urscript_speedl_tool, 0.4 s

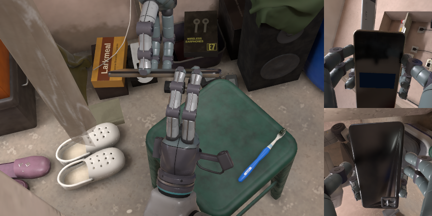R -59 462 330, -11 56 -82, 12 83 54, 84, tips 0 -51 145, 12 49 147, -12 50 147. L -1 467 308, 20 -61 77, 13 79 60, 69, tips 0 44 145, 12 -42 146, -12 -42 146. Camera 1322, -9 87 48, 100 10 0

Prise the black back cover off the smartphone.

speedl(in_tool([0.004, -0.002, 0.011, -0.44, -0.11, 0.00]), a=5) # right
rq_move(86) # right
set_thumb([0.000, 0.000, 0.000]) # right
set_index([0.000, 0.000, 0.000]) # right
set_middle([0.000, 0.000, 0.000]) # right
speedl(in_tool([0.000, 0.000, 0.000, 0.00, 0.00, 0.00]), a=5) # left
rq_move(145) # left
set_thumb([0.000, 0.000, 0.000]) # left
set_index([0.000, 0.000, 0.000]) # left
set_middle([0.000, 0.000, 0.000]) # left
